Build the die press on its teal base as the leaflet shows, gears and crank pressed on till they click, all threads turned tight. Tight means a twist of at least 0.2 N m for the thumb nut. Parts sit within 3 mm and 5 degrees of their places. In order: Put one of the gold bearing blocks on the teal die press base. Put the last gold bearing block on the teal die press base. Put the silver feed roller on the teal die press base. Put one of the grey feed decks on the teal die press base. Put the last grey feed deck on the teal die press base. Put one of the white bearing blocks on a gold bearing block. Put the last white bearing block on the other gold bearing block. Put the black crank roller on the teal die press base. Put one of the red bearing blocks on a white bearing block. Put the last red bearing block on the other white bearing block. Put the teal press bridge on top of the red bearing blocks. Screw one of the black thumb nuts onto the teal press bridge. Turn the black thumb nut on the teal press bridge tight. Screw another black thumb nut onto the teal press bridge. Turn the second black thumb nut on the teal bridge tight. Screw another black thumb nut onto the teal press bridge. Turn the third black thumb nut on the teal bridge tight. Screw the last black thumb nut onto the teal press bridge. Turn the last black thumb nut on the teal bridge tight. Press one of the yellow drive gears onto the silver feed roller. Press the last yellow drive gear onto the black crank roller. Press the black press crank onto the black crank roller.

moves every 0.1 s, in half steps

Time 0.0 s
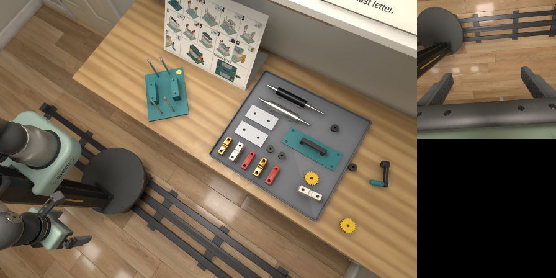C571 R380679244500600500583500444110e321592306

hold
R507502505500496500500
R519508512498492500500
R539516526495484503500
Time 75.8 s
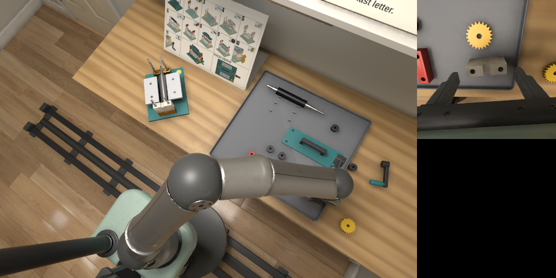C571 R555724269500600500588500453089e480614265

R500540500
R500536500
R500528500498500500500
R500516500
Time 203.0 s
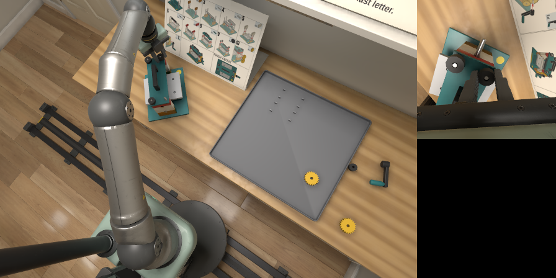C571 R427708397500600499585500553024e426631309

R501500504502614500500
R501500504502614498500e469504501
R501500504502612498500
R501500504500612498500
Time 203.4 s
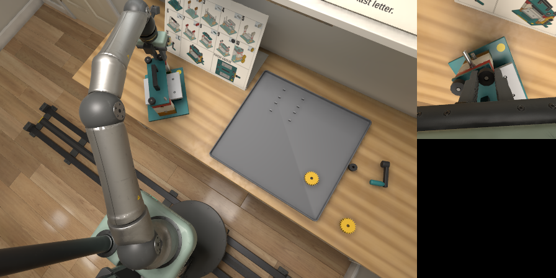C571 R426708397500600500595500469024e421631308

R503500503500614498500
R503500503502614498500
R503500503500612498500
R503500503500612498500
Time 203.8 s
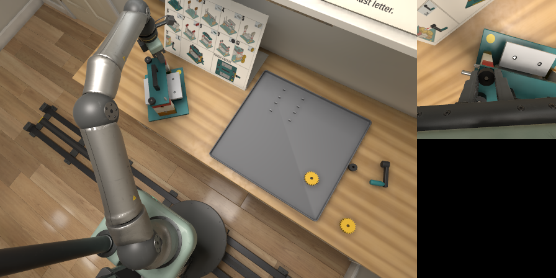C571 R426708397499600500538500407024e416632309

R503500503500612498500
R503500503500614498500
R503500503500614498500
R502500502500610498500e474514504
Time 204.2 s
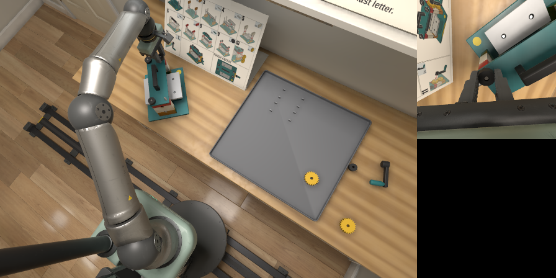C571 R426708397500600500453500412024e412634309

R502500502500574498500
R502500502500524498511
R502500502500466500500
R502500502500414500500
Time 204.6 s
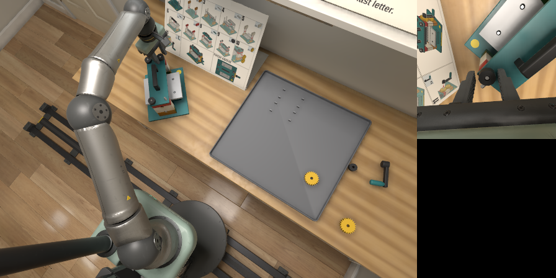C571 R427708397500600500452500412035e410635309

R502502500500390500500
R500502500500388500500
R500500500500388500500
R500498500500386500500
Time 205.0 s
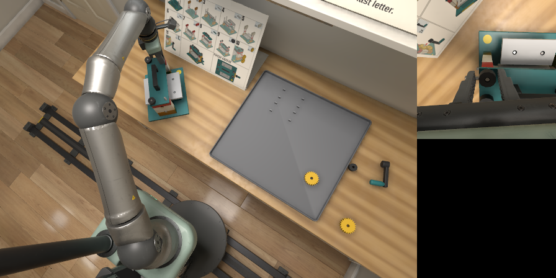C571 R427708397500600500536500407035e415633309

R500500500500386500500
R500500500500388500500e514496499
R500500500500388500500
R500500500500388500500
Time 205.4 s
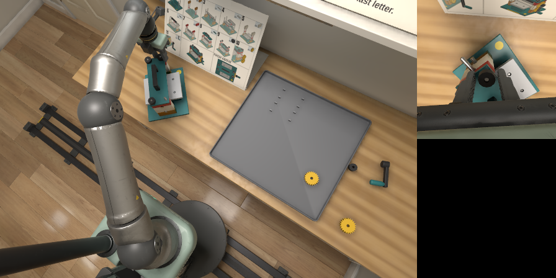C571 R427708397500600500595500468035e419631309

R500500500500388500500
R500500500500386500500
R500500500500386500500
R500500500500388500500
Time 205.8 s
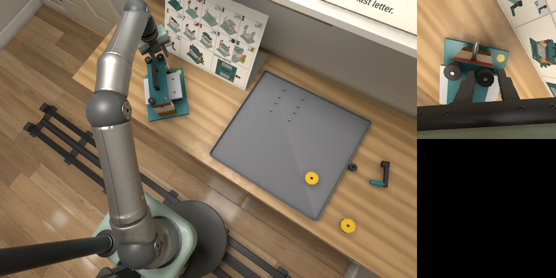C571 R427708397500600500585500552035e425631309

R500500498500388500500
R500500500500388500500
R500500500500388500500
R500500500500386500500
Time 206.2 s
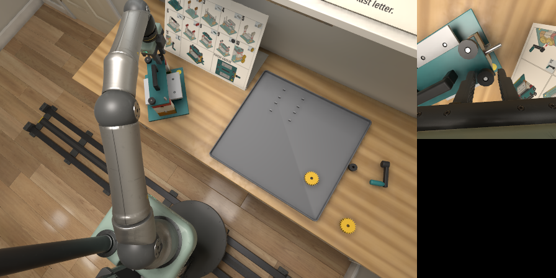C571 R427708397500600500515500599035e430631308

R500500500500388500500
R500500500500388500500
R500502500500388500500e515502501
R500500500500388500500
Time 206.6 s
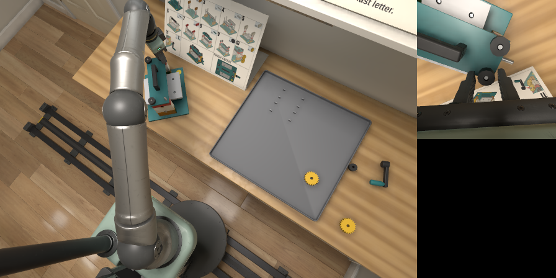C571 R427708397500600500434500575035e434631309

R498500500500386500500
R502500500500390500500
R500500500500426500500
R500500500500472500500
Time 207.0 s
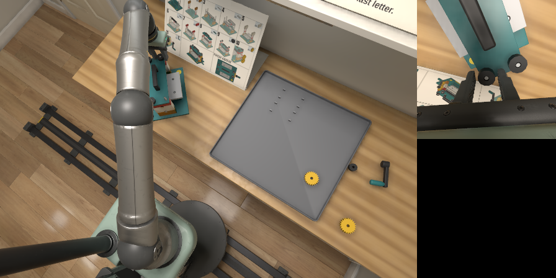C571 R427708397500600500402500519035e438632309

hold
R500500500
R500500500500500500483
hold
hold
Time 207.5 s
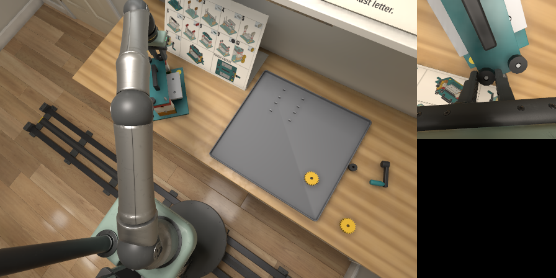C571 R427708397500600500402500518026e439633309

hold
R500500500500504500500
R500500500500540500500
R500500500500586500490
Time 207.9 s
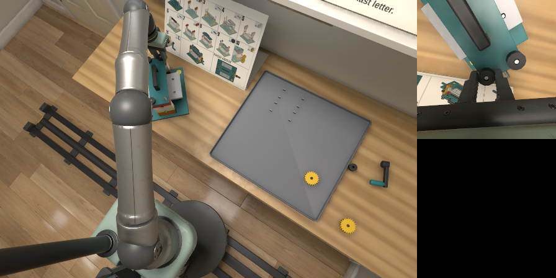C571 R427708397500600500408500540026e438632309

R500500500500608500500
R500500500500612500500
R500500500500612500500
R498500500500612500500
